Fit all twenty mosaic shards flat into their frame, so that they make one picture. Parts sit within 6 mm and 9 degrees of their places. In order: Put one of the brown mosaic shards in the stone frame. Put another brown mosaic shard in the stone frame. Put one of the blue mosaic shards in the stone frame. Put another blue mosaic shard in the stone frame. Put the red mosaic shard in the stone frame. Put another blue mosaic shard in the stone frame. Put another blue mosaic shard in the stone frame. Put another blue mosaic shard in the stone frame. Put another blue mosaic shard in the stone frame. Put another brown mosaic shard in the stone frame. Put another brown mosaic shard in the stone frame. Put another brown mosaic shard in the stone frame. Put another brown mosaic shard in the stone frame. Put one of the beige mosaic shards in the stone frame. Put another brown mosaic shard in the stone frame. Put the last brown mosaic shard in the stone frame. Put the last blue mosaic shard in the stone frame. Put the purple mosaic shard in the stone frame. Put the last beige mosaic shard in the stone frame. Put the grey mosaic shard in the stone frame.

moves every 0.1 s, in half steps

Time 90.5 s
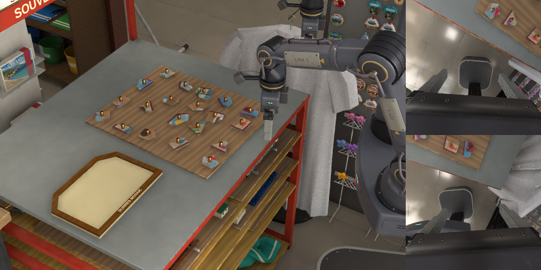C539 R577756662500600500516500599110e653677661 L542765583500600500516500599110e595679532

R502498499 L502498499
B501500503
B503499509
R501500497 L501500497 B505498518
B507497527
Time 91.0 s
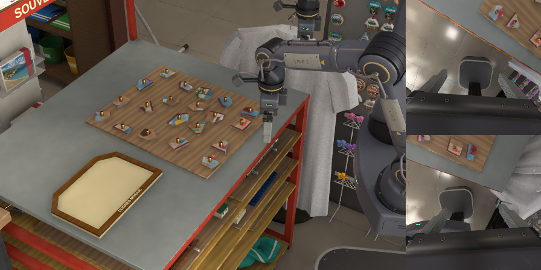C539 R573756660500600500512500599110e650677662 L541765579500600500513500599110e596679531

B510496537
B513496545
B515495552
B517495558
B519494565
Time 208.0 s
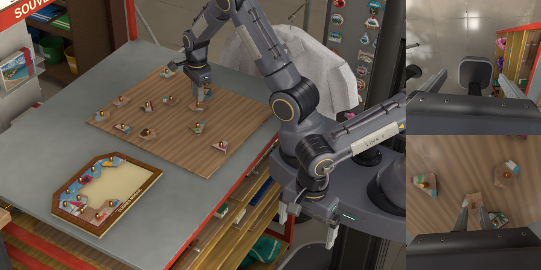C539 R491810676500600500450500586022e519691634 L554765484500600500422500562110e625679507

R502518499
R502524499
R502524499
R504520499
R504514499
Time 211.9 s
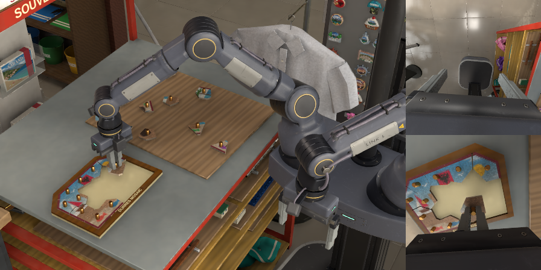C539 R432804585500600501571499570010e497703590 L554765484500600500422500562110e625679507

R447510415498534501500
R454518426499530502500
R466522445501524502500
R480518466501516502500
R491512482500508500500
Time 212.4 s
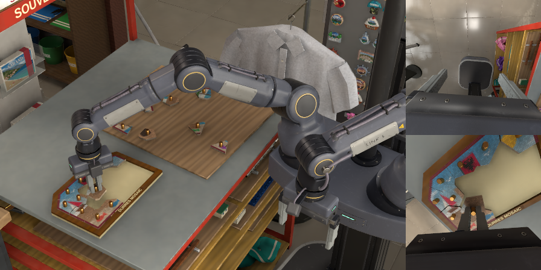C539 R420809565500600501588499547010e490717579 L554765484500600500422500562110e625679507

hold
R502498499
hold
hold
R502508501
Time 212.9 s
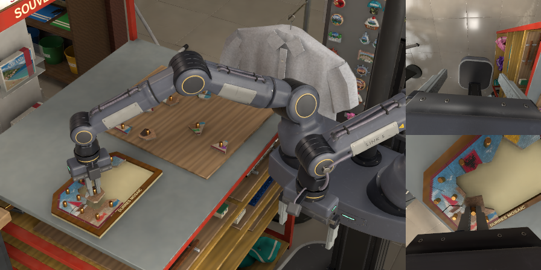C539 R419810564500600500589499546010e489718579 L554765484500600500422500562110e625679507

R502520501
R502524501
R502522499
R504516499
R503510497
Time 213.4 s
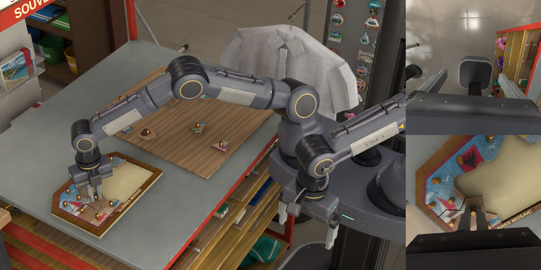C539 R419816564501600501589499546010e488721578 L554765484500600500422500562110e625679507

R501504498
R502502499499500502512
hold
R502498501500500500500
hold
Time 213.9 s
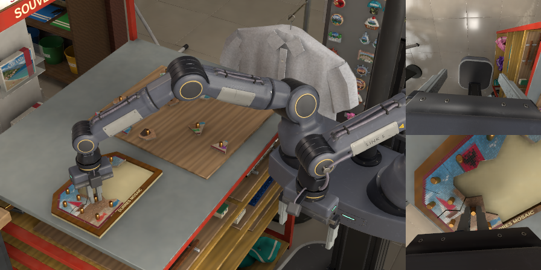C539 R419817563500600500589500546019e487722578 L554765484500600500422500562110e625679507

hold
hold
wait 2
R504480499
R504460505500498500500
R500448531502490501500
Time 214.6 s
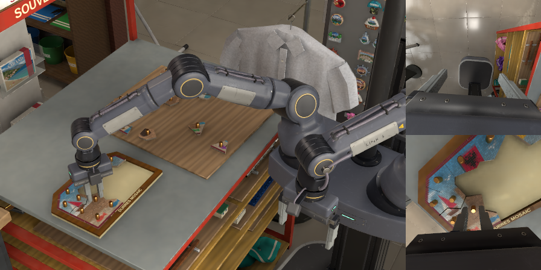C539 R419814563500600500588500547022e488719578 L554765484500600500422500562110e625679507

R498448561502482501500
R496464588502474501500
R494484604503468503500
R494494610505466503500
R493496608505468503500
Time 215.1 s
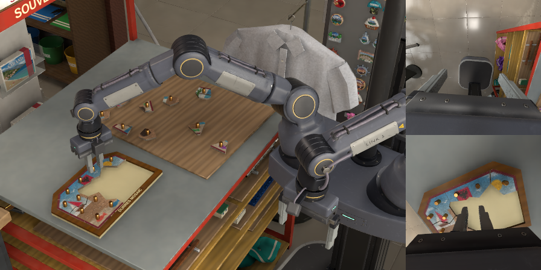C539 R417805587497600503574500568022e489713591 L554765484500600500422500562110e625679507

R493496608503468503500
R494496610503466503500
R493496608504466505500
R494498610504466505500
R493498606504466505500
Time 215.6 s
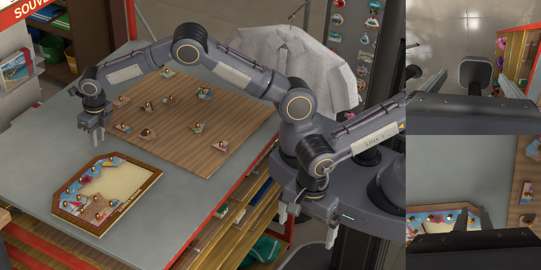C539 R415805617493600504549500587022e489712606 L554765484500600500422500562110e625679507

R492496610504466505500
R493498608501466504500
R493500608501466504500
R493502606502466506500
R494506604502468506500
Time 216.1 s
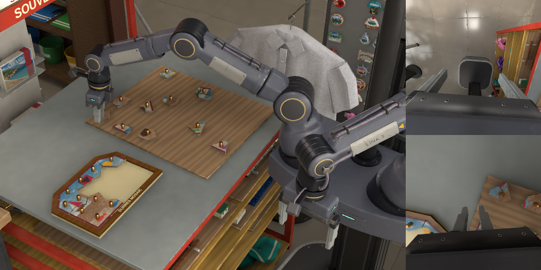C539 R412806647488599502518500598022e489719623 L554765484500600500422500562110e625679507

R496510588502474506500
R498514567501478504500
R498512544501486502500
R500508523501492502500
R501502510
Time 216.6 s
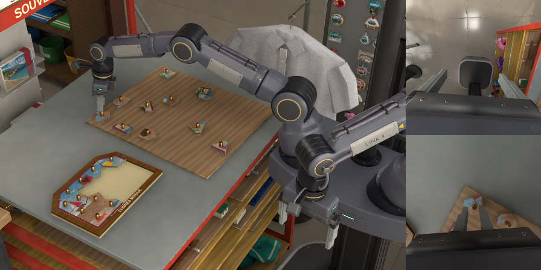C539 R410809664485599500500500600022e488728632 L554765484500600500422500562110e625679507

hold
hold
hold
R504508499
R504518499
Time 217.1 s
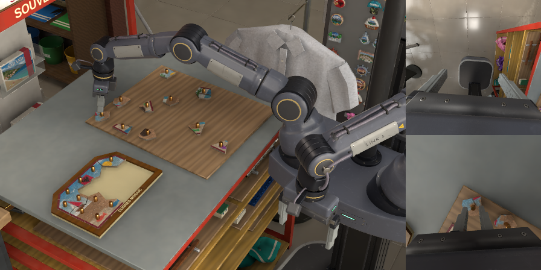C539 R410811664484599500500500600022e488729633 L554765484500600500422500562110e625679507

R502524499
R502524499
R502518499
R502512501
R502506501
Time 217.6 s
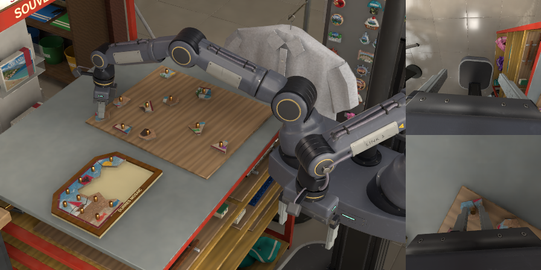C539 R410816664484599500500500600022e487732633 L554765484500600500422500562110e625679507

hold
hold
R504496499500500500477
hold
hold
hold
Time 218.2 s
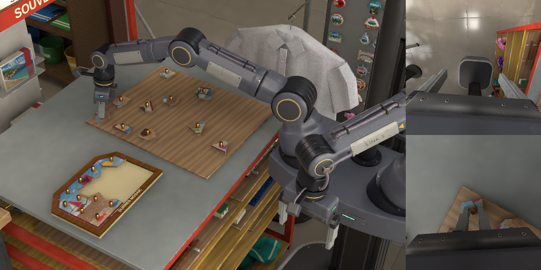C539 R410816664484599500500500600011e487732633 L554765484500600500422500562110e625679507

hold
hold
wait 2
R502478501
R503458497500502500500
R503440474500508500500
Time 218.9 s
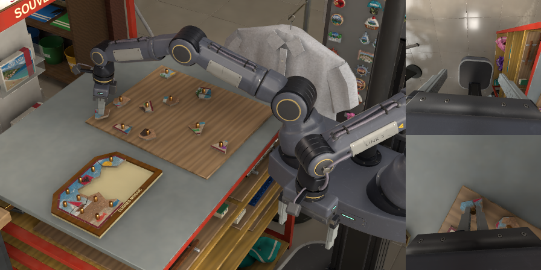C539 R410812664484599500501500600010e488730632 L554765484500600500422500562110e625679507

R503438445500516500500
R504454418500526500500
R505480401500532500500
R504492391500534500500
R504496389498534501500
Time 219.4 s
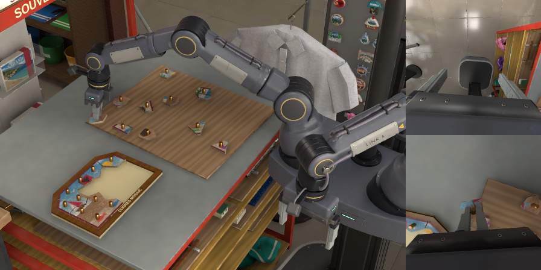C539 R411803641485599504525499597010e490715618 L554765484500600500422500562110e625679507

R504498389498534501500
R506498388500534500500
R507496392500534500500
R506498390500534500500
R505500386498536499500
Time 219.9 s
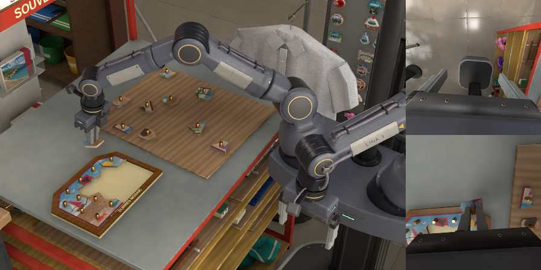C539 R411803611487599509554500584010e490711600 L554765484500600500422500562110e625679507

R504500389498536501500
R505504393500534500500
R505510393500534500500
R504518412500528500500
R505522430498522501500
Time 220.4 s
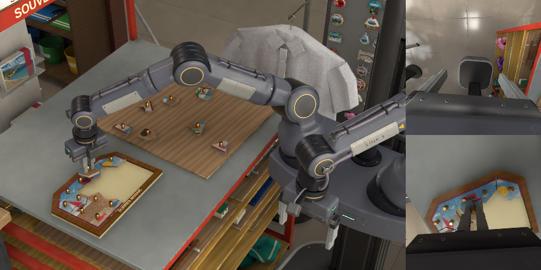C539 R412806582491599513578499563010e489716583 L554765484500600500422500562110e625679507

R503518453498514501500
R504510476501508502500
R504504491
hold
hold
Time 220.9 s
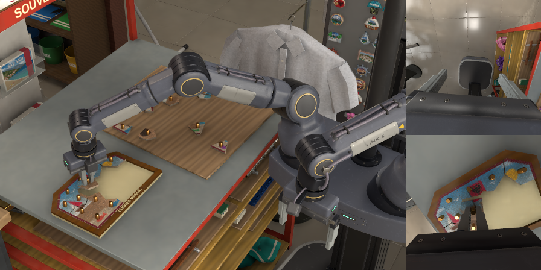C539 R412809575491599513582500557010e489719578 L554765484500600500422500562110e625679507

R502508501
R502518501
R502524499
R502522499
R500516500
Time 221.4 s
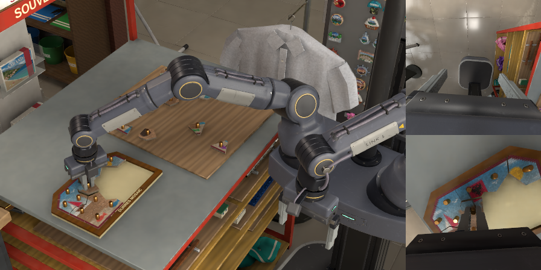C539 R412814575491599513582500557010e487722578 L554765484500600500422500562110e625679507

R500508500
R500504500
R502502499500500500513
hold
hold
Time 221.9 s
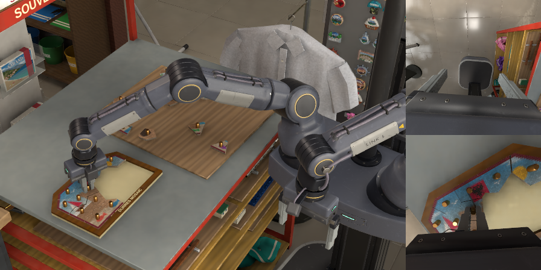C539 R412816575491599513582500557010e487723578 L554765484500600500422500562110e625679507

hold
hold
R502498501
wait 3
R502478499
R504458505500498500500
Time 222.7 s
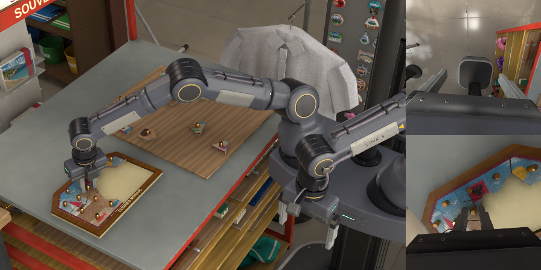C539 R412815575491599513582500557023e487722578 L554765484500600500422500562110e625679507

R506448529500486500500
R509450560500476500500
R511466582498468499500
R511482590498462499500
R512494592499462498500
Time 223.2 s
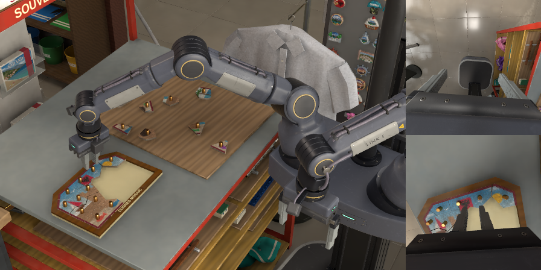C539 R413805591489599510566500575023e490712589 L554765484500600500422500562110e625679507

R513496596500462500500
R514498594500462500500
R515496596500460500500
R514498594499460498500
R513498592499462498500
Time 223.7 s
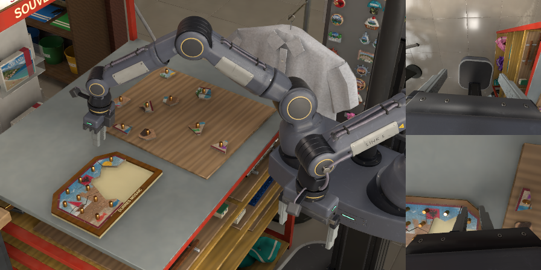C539 R416805617487599505535500594023e492708607 L554765484500600500422500562110e625679507

R512496592500462500500
R512496594500462500500
R514498594501462498500
R515498596501460498500
R513498592500460500500
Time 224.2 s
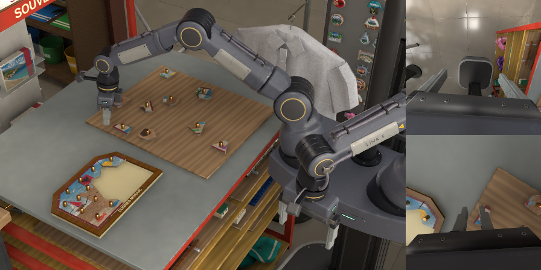C539 R419805643488599500499500600023e493711623 L554765484500600500422500562110e625679507

R513498592500462500500
R515498596501462498500
R515500596501460498500
R514504594500460500500
R513506592500462500500
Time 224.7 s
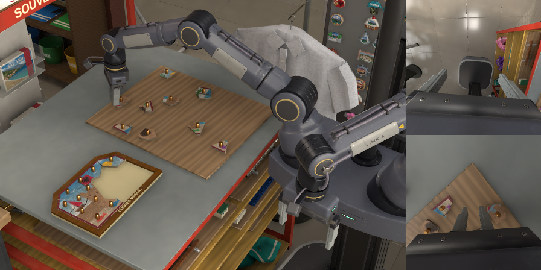C539 R422806669490599496462500593023e494721638 L554765484500600500422500562110e625679507

R512512580502468499500
R510516566502474499500
R508512543500482500500
R507506523500490500500
R505502509
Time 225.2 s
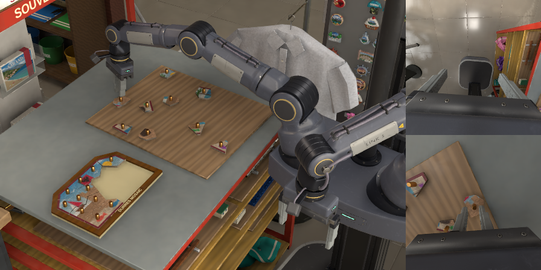C539 R424809685492599494443500582023e494734646 L554765484500600500422500562110e625679507

hold
hold
hold
R502508499
R502518499
R502524499
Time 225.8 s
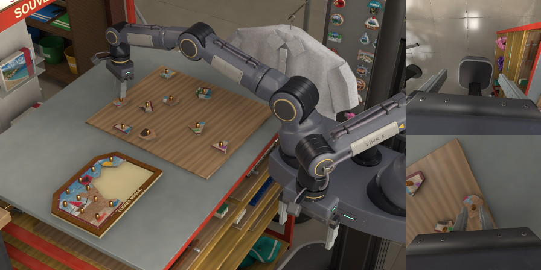C539 R424812685492599494443500582023e493736646 L554765484500600500422500562110e625679507

R502524501
R502520501
R502514499
R502504499
hold
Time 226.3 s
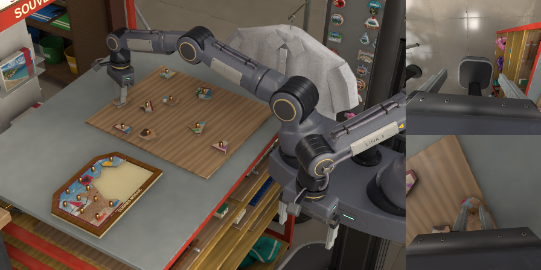C539 R424817685492599494443500582023e493738647 L554765484500600500422500562110e625679507

R504496501501498502477
hold
R502498499500500500500
hold
hold
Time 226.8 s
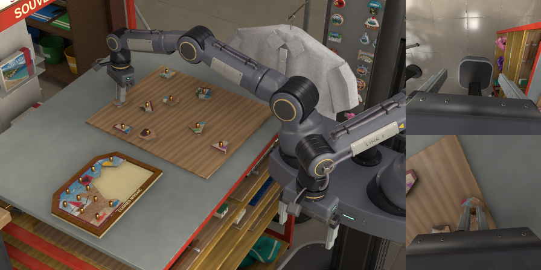C539 R424817685492599494443500582011e493738647 L554765484500600500422500562110e625679507

hold
hold
hold
R504478501
R503458497500502500500
R503444481500510500500
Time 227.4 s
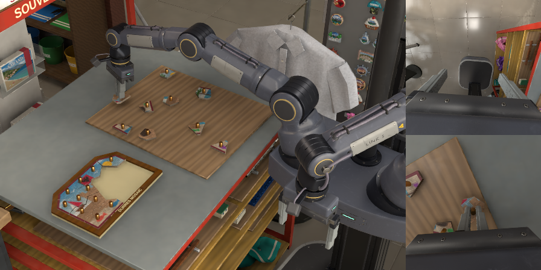C539 R424811684492599494444500583010e493736646 L554765484500600500422500562110e625679507

R501440460500520500500
R500454442500528500500
R499476432500534500500
R500490425500538500500
R500496425498538501500
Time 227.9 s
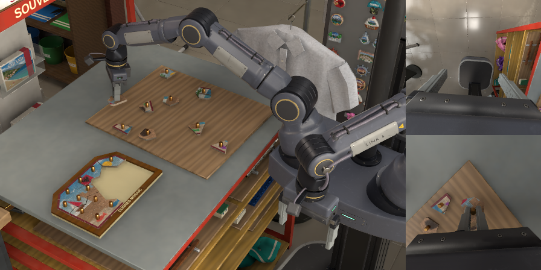C539 R423803666490599497471500596010e495718636 L554765484500600500422500562110e625679507

R500498427498536501500
R498498428500536500500
R500496425500538500500e502472462
R500496425500538500500
R500498427498538501500
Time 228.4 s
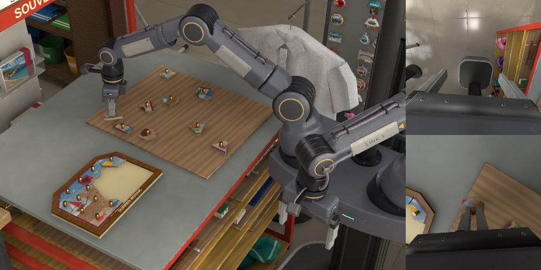C539 R422803646490599501506500600010e495709625 L554765484500600500422500562110e625679507

R500498425498538501500
R500498425500538500500
R500498427500536500500
R500496427500538500500
R500496427500538500500
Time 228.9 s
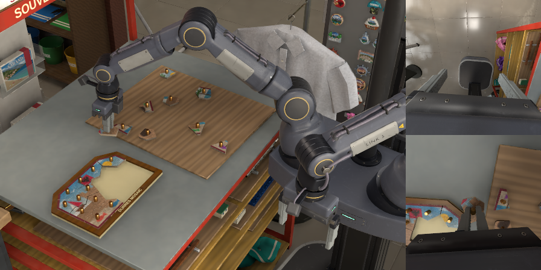C539 R422803626490599505541500591010e495705613 L554765484500600500422500562110e625679507

R500498425500538500500
R500500425498538501500
R500498427498536501500
R500498425500538500500
R500500425500538500500
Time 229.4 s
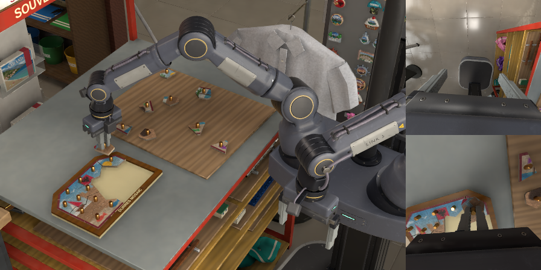C539 R421803605493599508571500570010e494705600 L554765484500600500422500562110e625679507

R500502427500536500500
R500506427500536500500
R500510425500538500500
R500516435500534500500
R500520448499528502500
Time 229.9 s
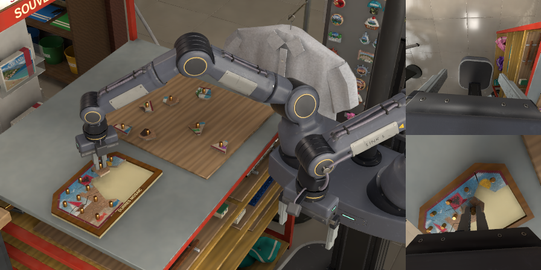C539 R420807586496599510590499543010e492710587 L554765484500600500422500562110e625679507

R502518464499518502500
R503510481500510500500
hold
hold
hold
hold
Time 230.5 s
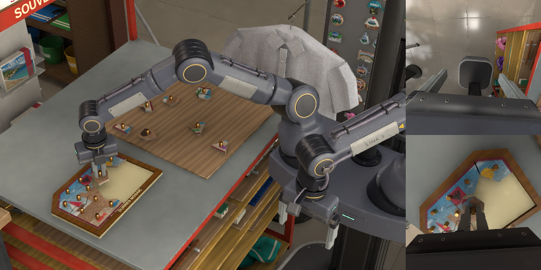C539 R420809582496599510593500537010e491712583 L554765484500600500422500562110e625679507

R502508499
R502520499
R502526501
R502522501
R500516500
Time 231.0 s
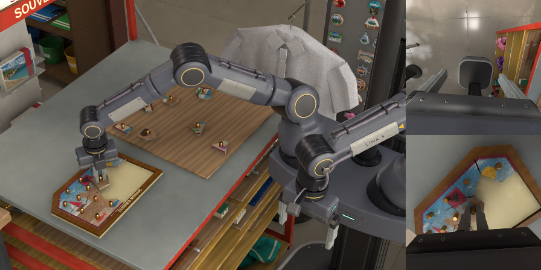C539 R420815582496599510593500537010e489715583 L554765484500600500422500562110e625679507

R498508501
R501504502
R502502501500502500513
hold
hold
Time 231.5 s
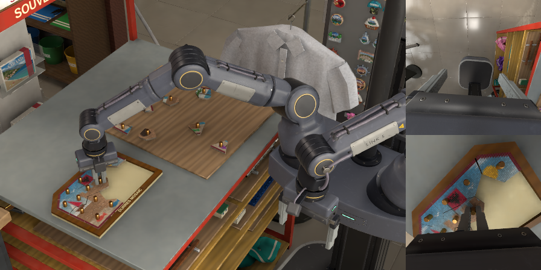C539 R420816582497599510593500536010e489717583 L554765484500600500422500562110e625679507

hold
hold
hold
hold
hold
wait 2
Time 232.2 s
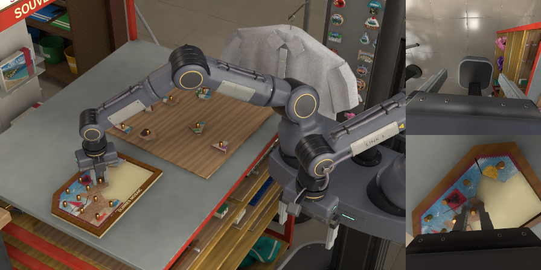C539 R420816582497599510593500536023e489717583 L554765484500600500422500562110e625679507

R502480501
R505462505
R518448526498508501500
R531448551498518501500
R544464575496524499500
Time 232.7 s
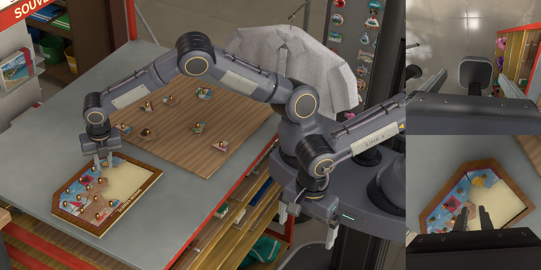C539 R424806590497600509596500528023e493709586 L554765484500600500422500562110e625679507

R552482589496528499500
R554494595496530499500
R553498593496530499500
R556498596496532499500
R555498592494530500500
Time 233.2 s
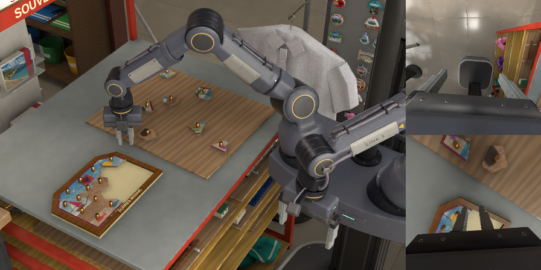C539 R439805616500600504600500500023e499699598 L554765484500600500422500562110e625679507

R554502595494530500500
R551508594496530499500
R545512577496526501500
R536514561498520501500
R526514540498514501500
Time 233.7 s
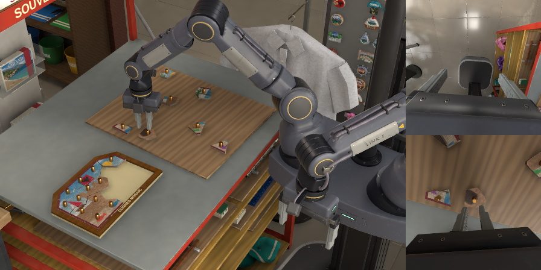C539 R450808637500600501597500476023e501697609 L554765484500600500422500562110e625679507

R515510523
R507502509500502500500
hold
R502498499
hold
R502500499
R502508501
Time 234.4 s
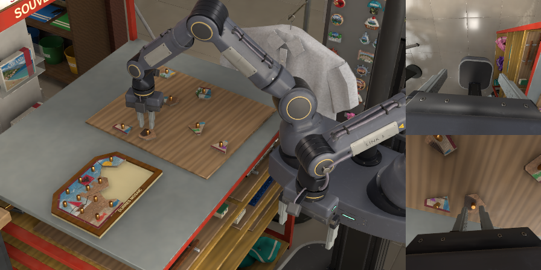C539 R451810639500600500597500474023e501698610 L554765484500600500422500562110e625679507

R504518501
R504524501
R502524501
R502520499
R502512499
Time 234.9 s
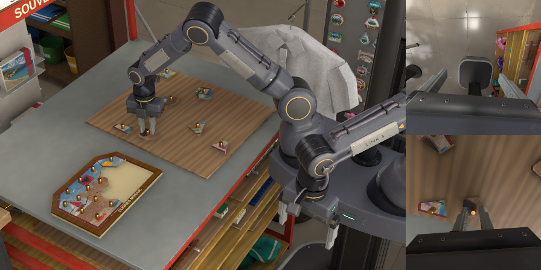C539 R451816639500600500597500474023e498701610 L554765484500600500422500562110e625679507

R502504499
hold
hold
R502498501500500500477
hold
hold
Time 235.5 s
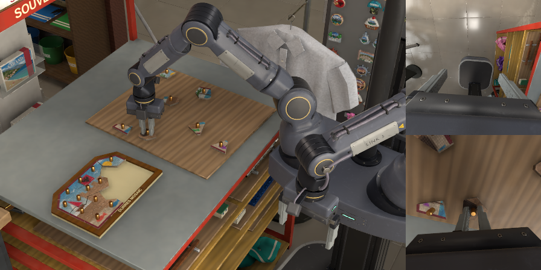C539 R451817639500600500597500474011e498701610 L554765484500600500422500562110e625679507

hold
hold
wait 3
R504480499
R503460497500498500500
R500448492500488500500
